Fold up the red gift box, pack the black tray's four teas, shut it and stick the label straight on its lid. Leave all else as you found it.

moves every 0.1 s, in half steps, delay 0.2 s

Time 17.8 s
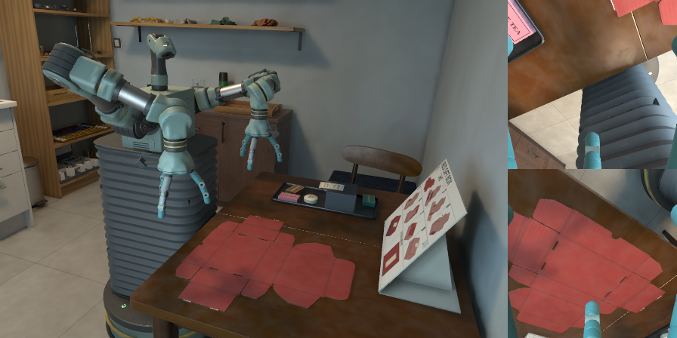C520 R451613485500600500531500595142t500418647i571541647m429541647e386525486 L506607566500600500469500405142t500582647i571459647m429459647e513549637

R498496502 L498498502
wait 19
R498498500500500498500
R497496494501502496500
R496496489501504494500
R497494482503506491500e478526488
R496496476504508489500e471536483
R497498470506510487500e464548478
R496500466506512485500e459556477
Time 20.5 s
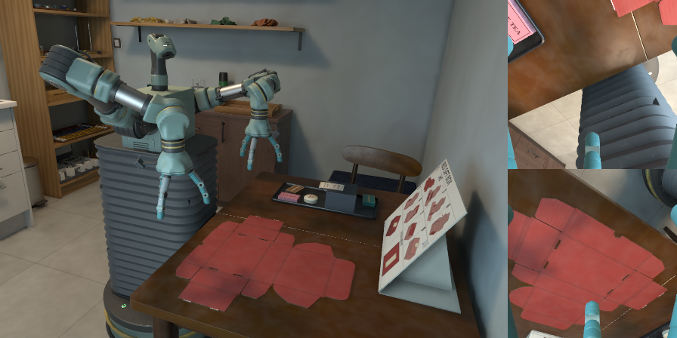C520 R451613484503600501532498595142t500418647i571541647m429541647e384527486 L506607566500600500469500405142t500582647i571459647m429459647e513549637

R498502464507512485500e457566475
R500506464509512482500e459576473
R504512465511510480500e463586472
R510518466513510480500e467596471
R519524468515508479500e476608470
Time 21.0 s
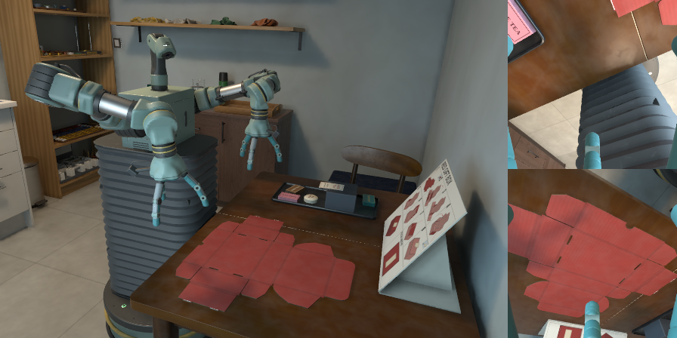C520 R451613478512599505538491592142t500418647i571541647m429541647e375537482 L506607566500600500469500405142t500582647i571459647m429459647e513549637

R528528475517506479500e491616469
R539532481517502479500e505624469
R553534491517500479500e521626470
R569532500517496479500e542626471
R585530510515492479500e559624476
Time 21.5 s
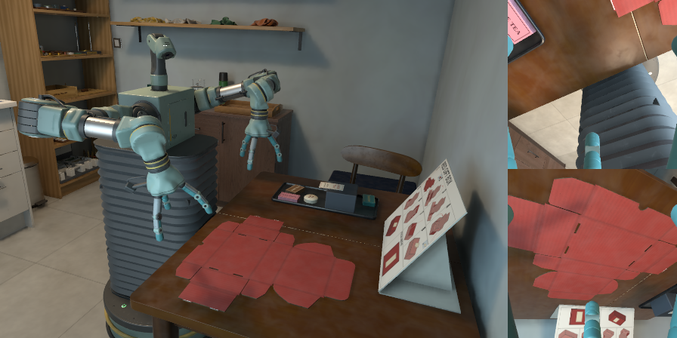C520 R455618471527595514541475588142t500418647i571541647m429541647e370557476 L506607566500600500469500405142t500582647i571459647m429459647e513549637

R599524520513488482500e579616478
R609518532511484484500e599604483
R615510545510478486500e616586488
R618504559507472491500e629570494
R610500570504464497500e632546500
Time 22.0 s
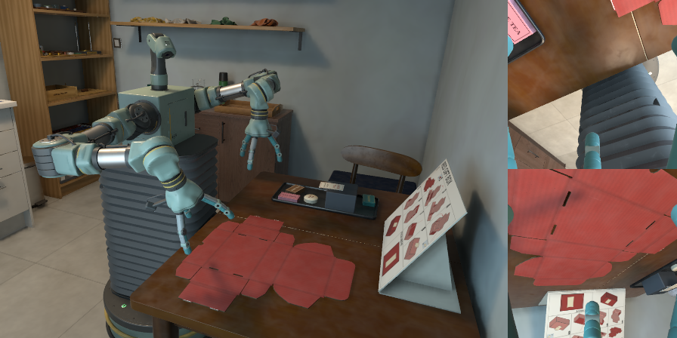C520 R470624472538589525533462586142t500418647i571541647m429541647e380580471 L506607566500600500469500405142t500582647i571459647m429459647e514548637

R599496578498458502500e637524505
R587490580493454507500e638506511
R577482580488452510500e639490517
R570474575484452511500e634476522
R565466570480452512500e626462527
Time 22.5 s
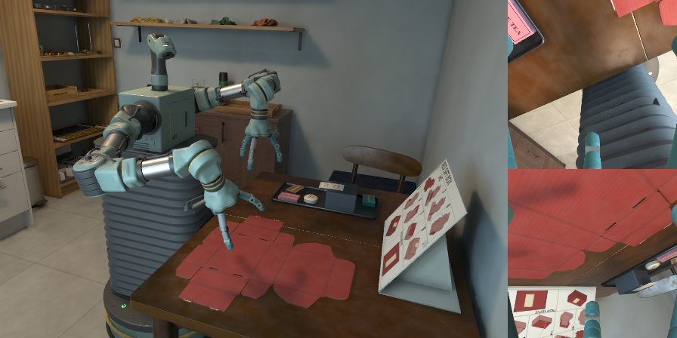C520 R491625483534587536513458590142t500418647i571541647m429541647e405589471 L506607566500600500469500405142t500582647i571459647m429459647e513549637

R560458563475454510500e617450531
R554450554471456511500e614436535
R548444544469460509500e600432538 Le500502498
R541440538469464509500e592428541
R536438530469468507500e580430541
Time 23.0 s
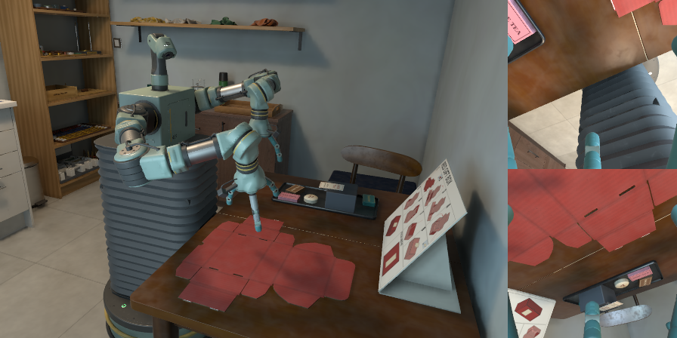C520 R506620498514594532483470594142t500418647i571541647m429541647e429582475 L506607566500600500469500405142t500582647i571459647m429459647e513548637

R531438525470472505500e566432539
R526440520470476505500e557438539
R521444515474480504500e547442537
R516450511476484504500e540448534
R512456508480486503500
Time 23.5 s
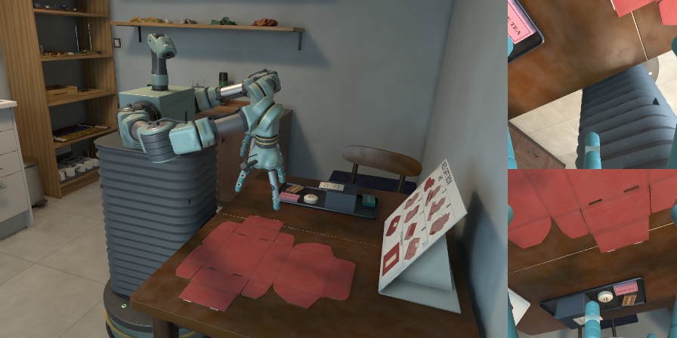C520 R512610503504599516465486593142t500418647i571541647m429541647e443568482 L506607566500600500469500405142t500582647i571459647m429459647e513548636

R507464507484490503500
R505474505488494502500
R503484504
hold
hold
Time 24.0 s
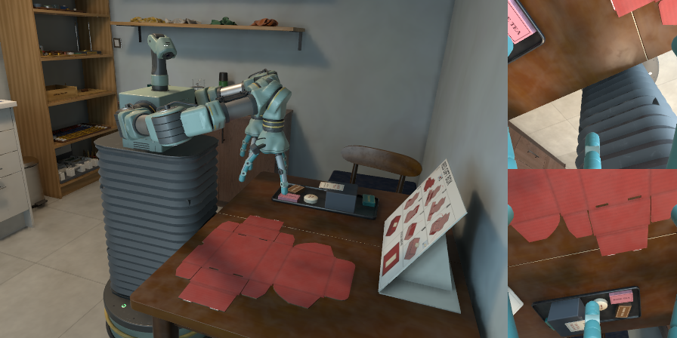C520 R515601504500600501455499589142t500418647i571541647m429541647e449559487 L506607566500600500469500405142t500582647i571459647m429459647e513548636

hold
R498496502
hold
R512494522500492500500t500508500i493496500m507496500 L497496507498492500500t500492500i493504500m507504500
R534492557500480498500t500512500i490494500m510494500 L497494509498476500500t500488500i489506500m511506500
R557490594500468498500t500511500i490494500m510494500 L496492513496462501500t500489500i490506500m510506500
R571488616500462498500t500509499i491495499m509495499 L496492515496454501500t500491500i491505500m509505500
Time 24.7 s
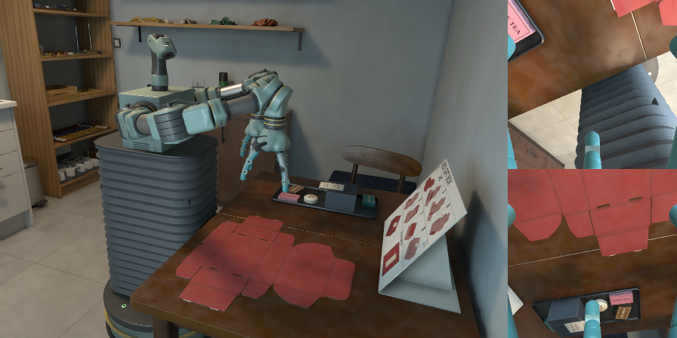C520 R517600505500600500453500588139t500422647i567539647m433539647e449558488 L506607566500600500471500404140t500578647i567461647m433461647e513548637

R576486625500458500500t500506500i491495500m509495500 L495492517494450499500t500494500i490506500m510506500
R576486625500458500500t500505500i491495500m509495500 L494492515496450499500t500495500i490506500m510506500
R576488625500458500500t500505500i490494500m510494500 L493492515496448499500t500495500i491505500m509505500
R576488623500458498500t500507500i490494500m510494500 L493492515496448501500t500493500i490506500m510506500
R576488623500458498500t500508500i490494500m510494500 L494492515494448501500t500492500i490506500m510506500
